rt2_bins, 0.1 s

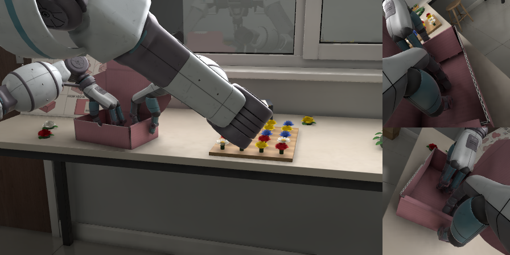R 752 -52 797, 1 2 -100, 31 95 2, 34, tips 22 34 152, 30 86 154, 6 89 154. L 752 96 772, 0 -4 -100, 3 100 -4, 17, tips 22 -42 151, 30 -78 154, 6 -80 154. Base. Camera -550 -611 1199, 92 28 -28, 29 -96 -2

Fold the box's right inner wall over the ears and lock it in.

0 128 129 127 126 129 130 190 128 128 128 128 128 128 128 128 128 128 128 128 128 128 128 204 128 128 128 128 128 128 128 128 128 128 128 128
